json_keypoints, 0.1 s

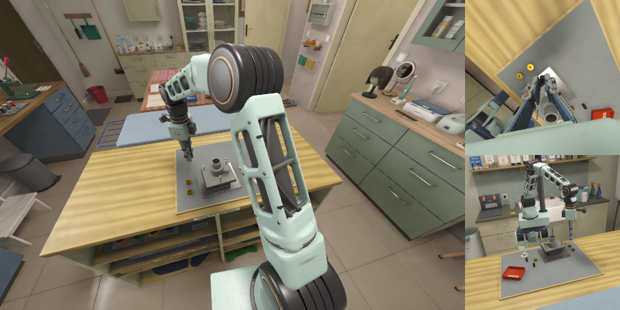R 537 231 151, -1 0 -100, 96 -28 -1, 12. Base. Camera 1 122 649, 71 -11 -69, -16 -99 0
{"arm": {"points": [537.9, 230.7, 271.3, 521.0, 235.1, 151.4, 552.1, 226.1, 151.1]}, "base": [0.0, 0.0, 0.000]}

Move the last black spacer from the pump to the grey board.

{"arm": {"points": [549.5, 260.2, 236.3, 536.3, 265.6, 116.3, 562.6, 256.3, 116.2]}}
